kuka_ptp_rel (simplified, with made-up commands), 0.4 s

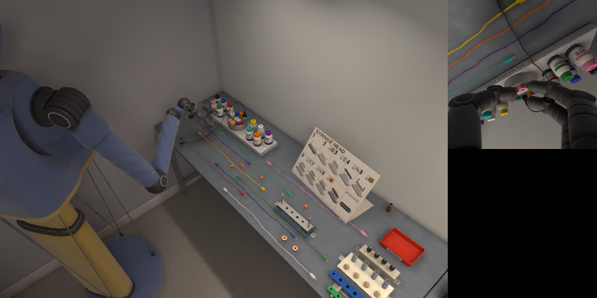R joints 6 20 -2 104 49 -76 -62, 756 -573 150, 47 -46 -75, 87 36 33, 19, tips 0 -21 159, 15 20 160, -15 20 160. Torso joints 925. Base. Camera -709 -1126 1402, 67 24 -70, 23 -97 -10

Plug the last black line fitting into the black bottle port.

PTP_REL {A1 -2.36, A2 -0.84, A3 3.55, A4 3.58, A5 -18.33, A6 -9.76, A7 -15.65}
GRIP(18.0)
